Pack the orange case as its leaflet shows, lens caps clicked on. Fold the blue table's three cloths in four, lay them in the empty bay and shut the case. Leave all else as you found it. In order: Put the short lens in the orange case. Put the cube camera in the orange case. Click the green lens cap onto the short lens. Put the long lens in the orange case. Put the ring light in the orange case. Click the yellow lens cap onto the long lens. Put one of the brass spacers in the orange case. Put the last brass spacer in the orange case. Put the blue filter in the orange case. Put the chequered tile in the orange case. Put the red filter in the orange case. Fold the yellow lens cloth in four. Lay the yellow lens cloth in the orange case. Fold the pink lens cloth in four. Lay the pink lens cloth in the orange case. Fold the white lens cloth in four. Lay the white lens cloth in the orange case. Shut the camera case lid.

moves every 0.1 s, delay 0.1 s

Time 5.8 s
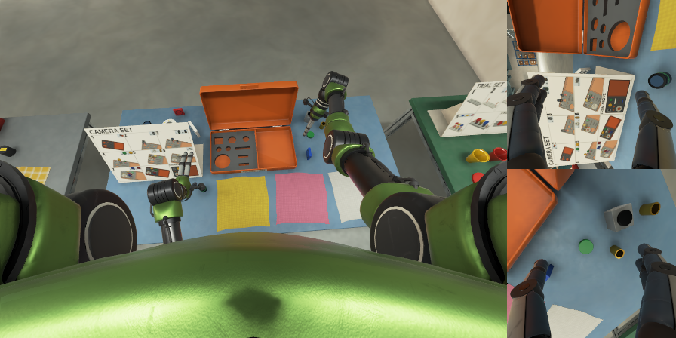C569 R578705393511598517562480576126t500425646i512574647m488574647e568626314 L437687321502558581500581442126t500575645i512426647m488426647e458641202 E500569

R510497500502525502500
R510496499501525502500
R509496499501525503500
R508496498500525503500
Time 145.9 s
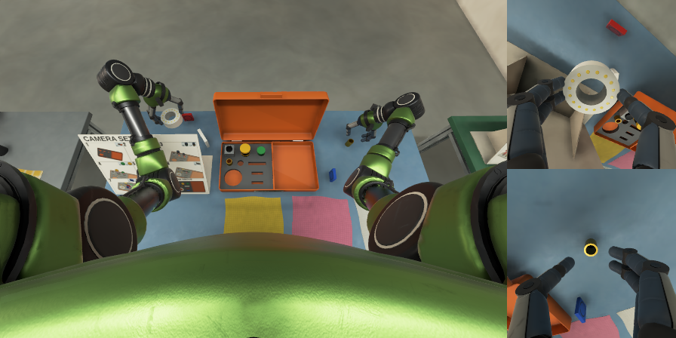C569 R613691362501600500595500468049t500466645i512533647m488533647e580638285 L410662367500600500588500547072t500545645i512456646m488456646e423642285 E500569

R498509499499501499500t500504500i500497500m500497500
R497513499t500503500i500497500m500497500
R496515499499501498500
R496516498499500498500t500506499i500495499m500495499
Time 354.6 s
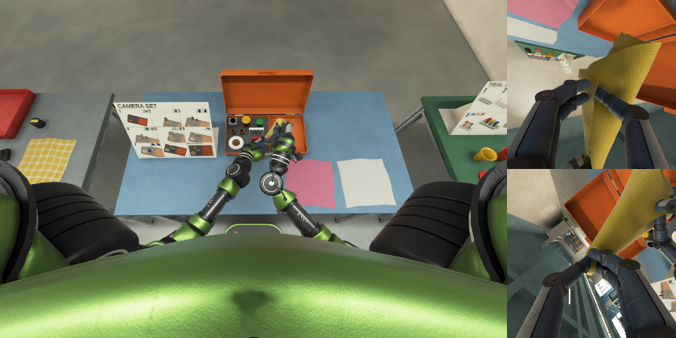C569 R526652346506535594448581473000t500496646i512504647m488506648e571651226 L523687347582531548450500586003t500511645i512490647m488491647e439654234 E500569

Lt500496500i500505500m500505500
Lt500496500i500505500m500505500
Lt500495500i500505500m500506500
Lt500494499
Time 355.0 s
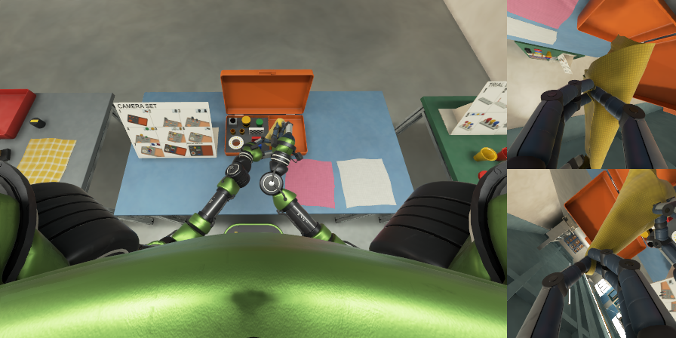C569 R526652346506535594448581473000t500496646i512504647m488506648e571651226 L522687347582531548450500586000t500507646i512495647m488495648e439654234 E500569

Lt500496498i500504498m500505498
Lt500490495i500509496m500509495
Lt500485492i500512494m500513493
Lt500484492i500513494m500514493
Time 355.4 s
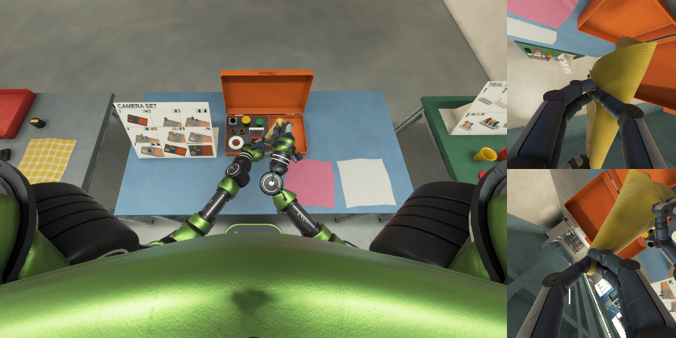C569 R526652346506535594448581473000t500497646i512504647m488506648e571651226 L522687347582531548450500586000t500507646i512496647m488496648e439654234 E500569

hold
Lm500513494
hold
hold
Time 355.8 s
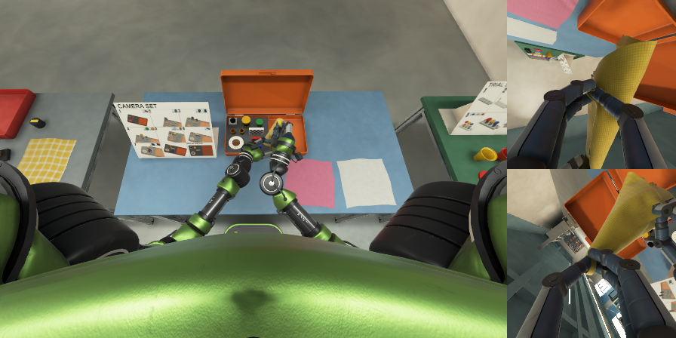C569 R526652346506535594448581473000t500497646i512504647m488506648e571651226 L522688347582531548450500586000t500506646i512497647m488496647e439654234 E500569

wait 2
R500499497500501504500 L497499496500500501500
R500499496499502507500 L494498493500500502500
R500499494498503510500 L491498491500501503500
R500499494497503511500 L490497490501501504500
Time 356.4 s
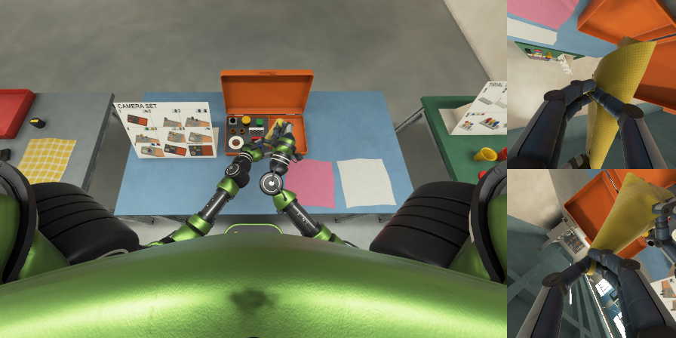C569 R526652346506535593446580474000t500497646i512504647m488506648e572651226 L522687346582531548450500586000t500506646i512497647m488496647e438654233 E500569

R500499494496504512500 L490497490501501504500
R500499494496504513500 L489497490501501504500
R501499493496504513500 L489497490500501504500
R501499493496504513500 L488496490500501504500
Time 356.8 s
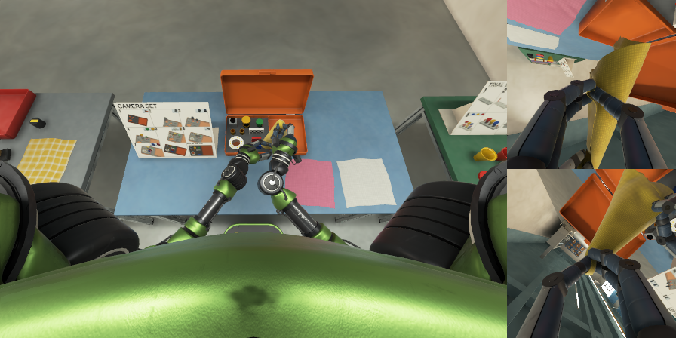C569 R528650348505539592435571473000t500496646i512504647m488506648e572650230 L520685347581535547451497587000t500506646i512497647m488496647e437652234 E500569

R501499493496504513500 L488496490500501504500
R501499493496504514500 L488496490501501505500
R501499493496505514500 L488495490501501505500
R501499493496505515500 L487496490501501505500
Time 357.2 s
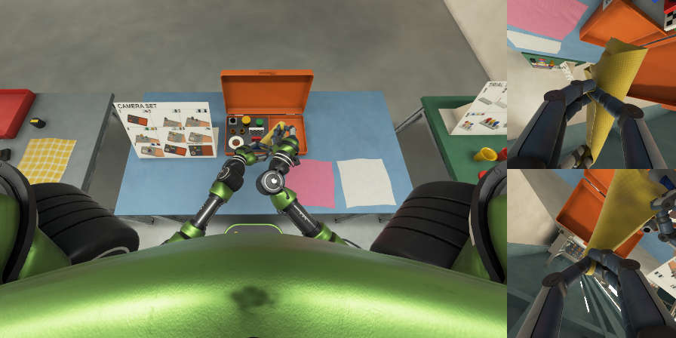C569 R527652342502544590423558473000t500496646i512504647m488505648e572652227 L514686340580539546452494588000t500506646i512497647m488496648e434652225 E500569

R501499493496506515500 L486495491501501506500
R501499493496506516500 L486495492501501506500
R501499493496506517500 L486494492501501507500
R501499492496507518500 L485494493501500508500
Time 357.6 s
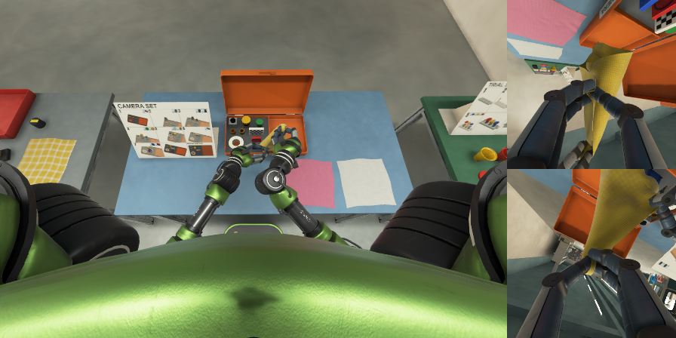C569 R528650344501547588414546476000t500496646i512504647m488505648e572650231 L512683341578543546453491588000t500506646i512497647m488496648e434650226 E500569

R501499492496507518500 L484493493501500509500
R501500492496508518500 L483492493502500510500
R501501492496509519500 L482490494502500511500
R501501492496510519500 L481489495502499512500
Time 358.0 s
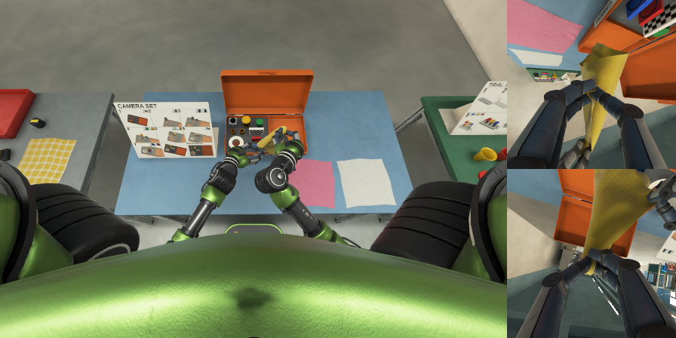C569 R529650342497551586406527481000t500496646i512504647m488505648e571651231 L507681339574549546455486588000t500506646i512497647m488496648e433649223 E500569

R501501492497510520500 L481489495502499513500
R501502492497511520500 L480489495502499513500
R501503491497511520500 L481488495503499514500
R501503491497512520500 L482487496503499514500
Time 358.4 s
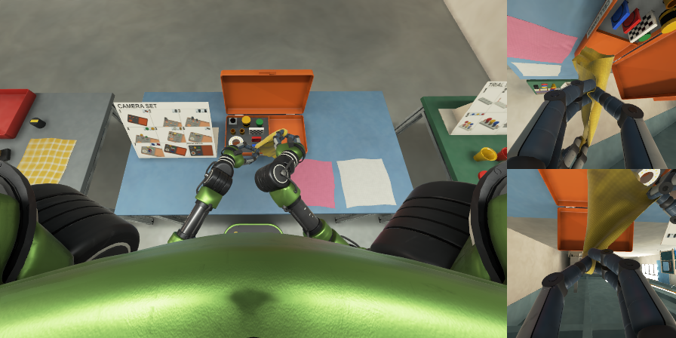C569 R529651339495553584400503492000t500496646i512504647m488505648e570651233 L500678338565559548457477587000t500506646i512498647m488496648e431648219 E500569

R501504492497512521500 L483487496503499515500
R502504493498512521500 L485488496503499515500
R502504494498513521500 L487489496503499515500
R501504494498513520500 L489489497503499514500
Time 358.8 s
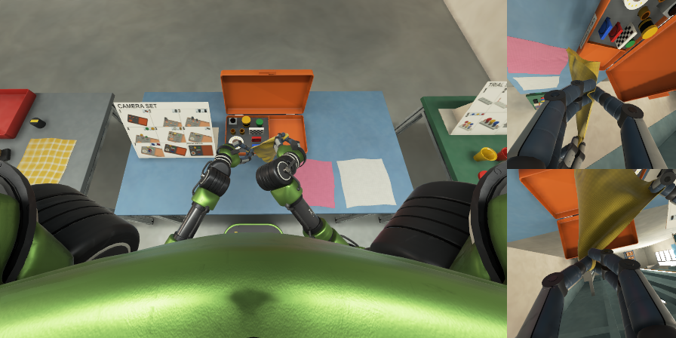C569 R529652337494554584402481505000t500497646i512504647m488505648e569651233 L495674337555567551460467586000t500506646i512498647m488496648e430647218 E500569

R501505494498513520500 L490489497502499514500
R501506494498512519500 L490489497502499514500
R501506495498512519500 L492490497502500513500
R501506495498512519500 L492490497502500513500
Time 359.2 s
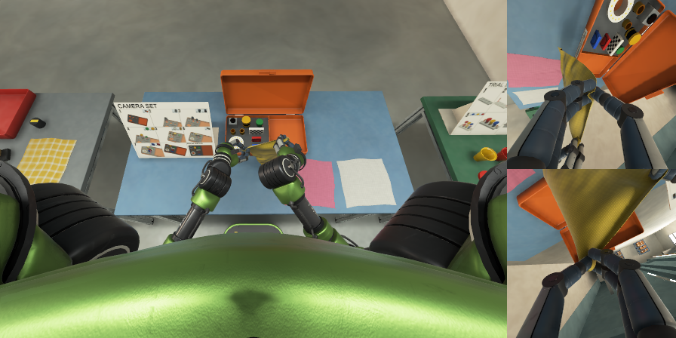C569 R529654336494555584409463517000t500497646i512504647m488505648e569651233 L492672336545572552465461585000t500506646i512498647m488496648e429647218 E500569

R501507495498512519500 L493491498502500512500
R501507495499512518500 L494491498502499511500
R501507496499512517500 L495492498502499510500
R501506496499512516500 L495493498502500510500
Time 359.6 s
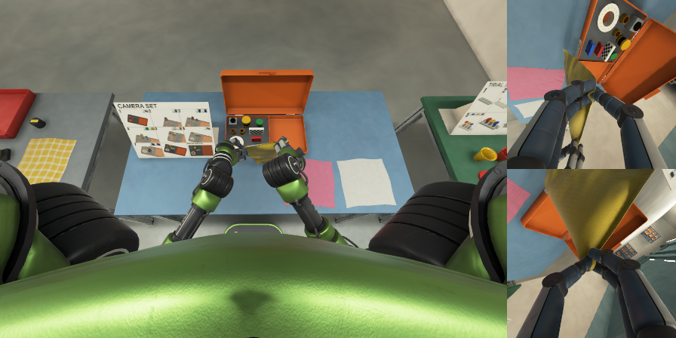C569 R529656334493555584423444530000t500497646i512504647m488505648e569651231 L489669336534577554471454584000t500506646i512498647m488496648e427647220 E500569

R502506496499511516500 L496493498501500509500
R502506496499511516500 L496494498501500509500
R502506496499511515500 L497495498501500508500
R501505496499511514500 L497496498501500508500
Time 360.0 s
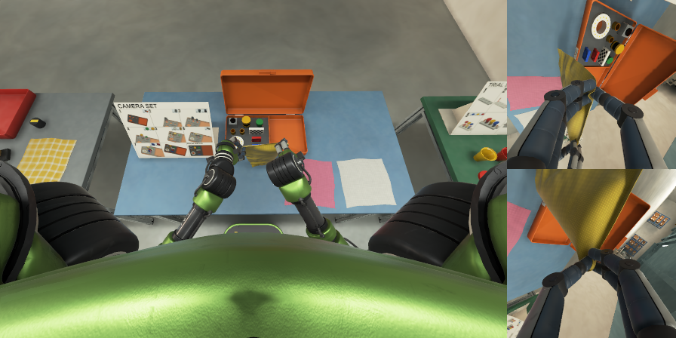C569 R530658334494554584436434538000t500497646i512504647m488505648e569651230 L488667335527579555475450583000t500506646i512498647m488496648e427648221 E500569

R501505496499510513500 L497496499501500507500
R501505497499510513500 L497496499501500506500
R501505497499510513500 L497496499501500506500
R502504497499510512500 L497497498501499505500
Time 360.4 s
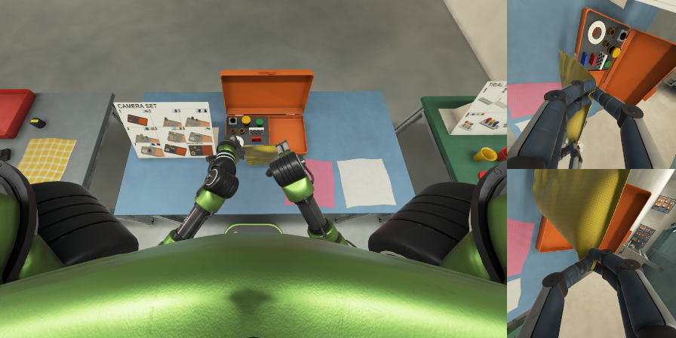C569 R530660333495555584451426546000t500497646i512504647m488505648e569651229 L487666335521580556479447582000t500506646i512498647m488496648e427648223 E500569

R502504497499509512500 L497497498501499505500
R502504497499509511500 L498497498501499505500
R502504497499509510500 L498497499501500505500
R502504497499509510500 L498498499501500505500
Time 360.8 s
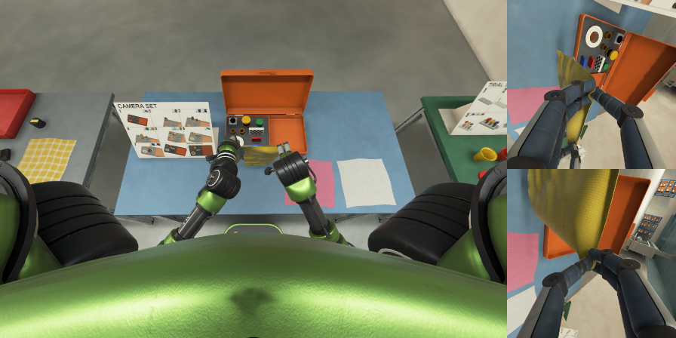C569 R530661332496555583466421551000t500497646i512504647m488505648e569650228 L486665335517580557481446582000t500506646i512498647m488496648e426648224 E500569

R501504497499508510500 L499498499500500504500
R501504498499508510500 L499498499500500504500
R501504498499507510500 L500498499500500504500
R501503498499507509500 L500498499501500504500
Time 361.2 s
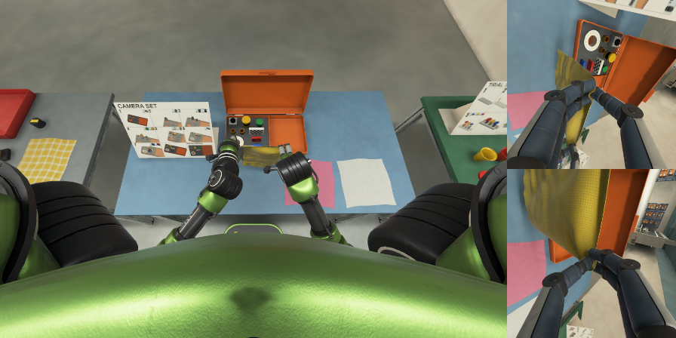C569 R530663331498556583480418554000t500497646i512504647m488505648e569650226 L486664335513581558484444582000t500506646i512498647m488496648e427648225 E500569

hold
R500501499500503504500
L499500499500500501500
hold
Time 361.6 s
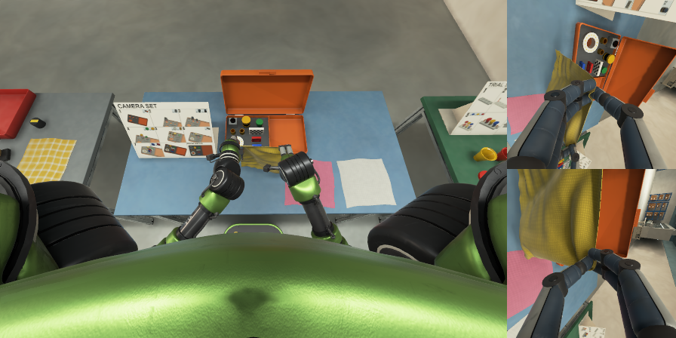C569 R530664331498556583489418556000t500497646i512504647m488505648e569650225 L486664335510581558486443581000t500506646i512498647m488496648e426649226 E500569

R501500499
hold
hold
hold
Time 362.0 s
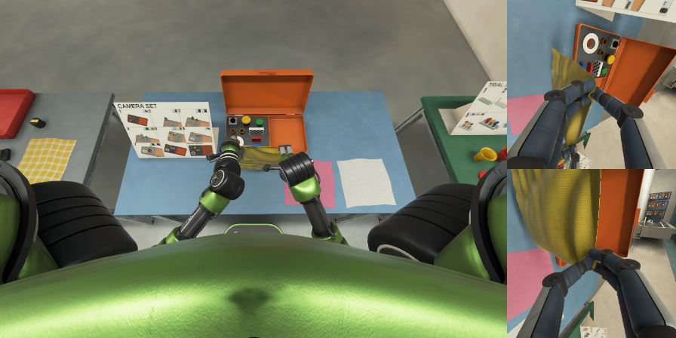C569 R530664331498556583491418556000t500497646i512504647m488505648e569650225 L486664335509581558487443581000t500506646i512498647m488496648e427649226 E500569

hold
hold
hold
hold
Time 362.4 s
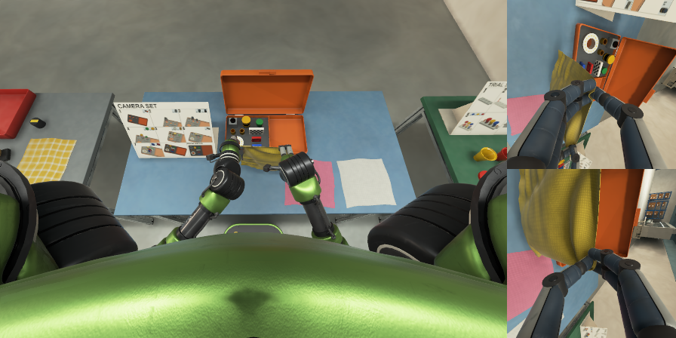C569 R530664331498556583491418556000t500497646i512504647m488505648e569650225 L486664335509581558487443581000t500506646i512498647m488496648e426649226 E500569

hold
hold
hold
hold
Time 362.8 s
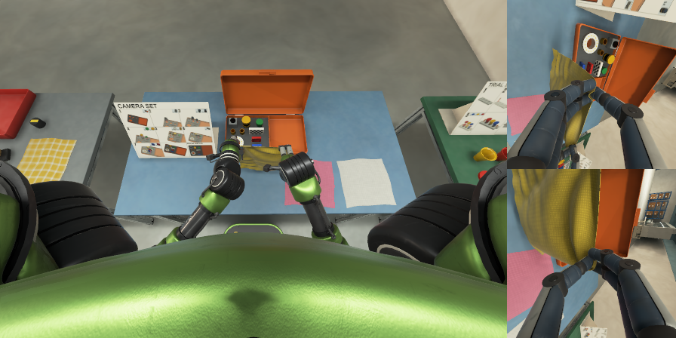C569 R530664331498556583491418556000t500497646i512504647m488505648e569650225 L486664335509581558487443581000t500506646i512498647m488496648e427649226 E500569

hold
hold
hold
hold
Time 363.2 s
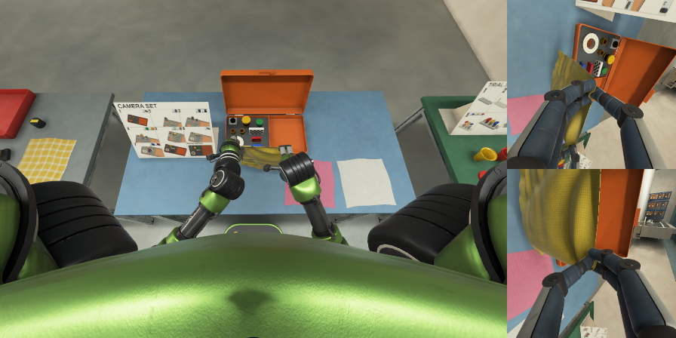C569 R530664331498556583491418556000t500497646i512504647m488505648e569650225 L486664335509581558487443581000t500506646i512498647m488496648e427649226 E500569

hold
hold
hold
hold
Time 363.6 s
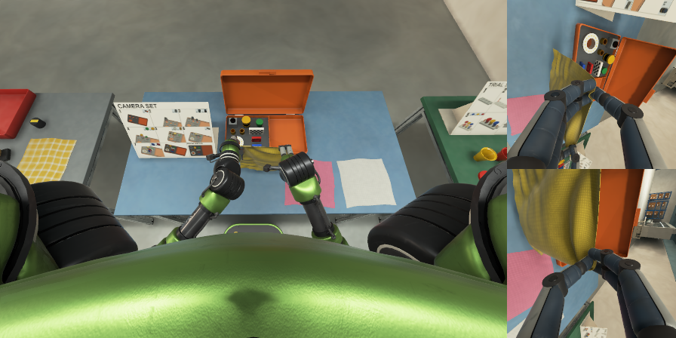C569 R530664331498556583491418556000t500497646i512504647m488505648e569650225 L486664335509581558487443581000t500506646i512498647m488496648e427649226 E500569

hold
hold
hold
hold
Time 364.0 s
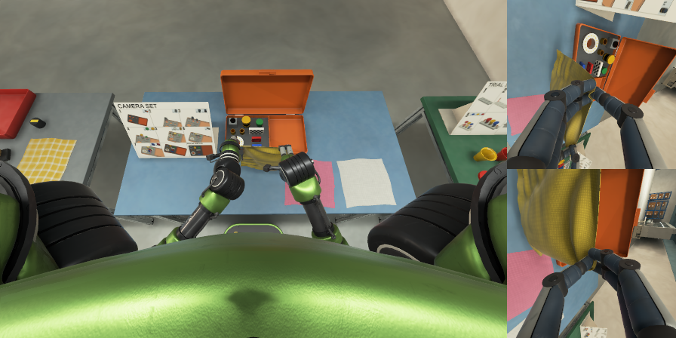C569 R530664331498556583491418556000t500497646i512504647m488505648e569650225 L486664335509581558487443581000t500506646i512498647m488496648e427649226 E500569

hold
hold
hold
hold
